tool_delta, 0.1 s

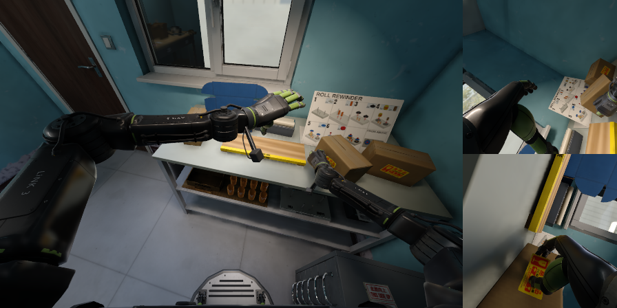R 447 567 500, 80 42 42, -48 3 88, 45, tips 15 17 124, 24 74 126, 6 80 124, -9 40 64, -22 40 57. L 161 277 423, 50 64 59, -72 68 -13, 96, tips 15 23 117, 21 -117 118, 4 -117 119, -13 -118 115, -28 -115 95. Base. Head 0 46. Camera 632, 0 72 70, 100 0 0

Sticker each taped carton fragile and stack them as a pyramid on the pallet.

R499503501500500500507t500496500i499506499m501499502r500500502l500500501 L500500500t500500500i500500500m500500500r500500500l500500500 B500500500
